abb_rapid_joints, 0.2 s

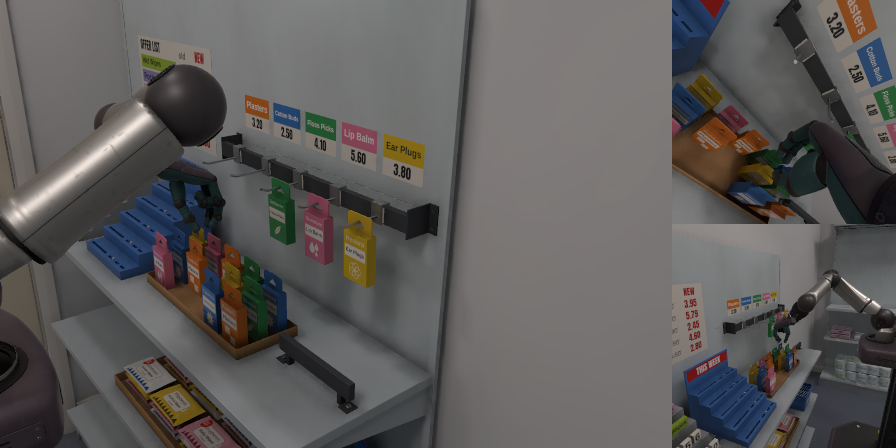R joints 10 57 79 101 -100 86 85, 513 245 196, 5 -28 -96, 100 2 5, 14, tips 15 33 125, 24 61 125, 7 61 125, -10 41 66, -21 39 59. Torso joints 680. Base. Camera -1 -759 642, 60 71 -37, 77 -64 1
MoveAbsJ [10.1,57.0,79.0,101.3,-100.2,86.3,84.6], vmax, fine, tool0;
g_MoveTo 13.8;
Set_thumb [14.9,32.6,124.6];
Set_index [23.7,61.3,125.3];
Set_middle [6.5,61.5,125.4];
Set_ring [-9.7,40.5,65.9];
Set_little [-21.5,39.1,59.1];
Set_torso [680.1];
Set_base [0.0,0.0,0.0];

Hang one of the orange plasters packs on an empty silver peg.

MoveAbsJ [5.6,62.5,74.0,94.9,-104.5,83.3,84.3], vmax, fine, tool0;
Set_thumb [15.0,33.0,123.8];
Set_index [23.7,61.7,125.6];
Set_middle [6.5,61.4,125.5];
Set_ring [-9.7,40.5,66.0];
Set_little [-21.2,39.1,59.1];
Set_base [-0.1,0.0,0.0];
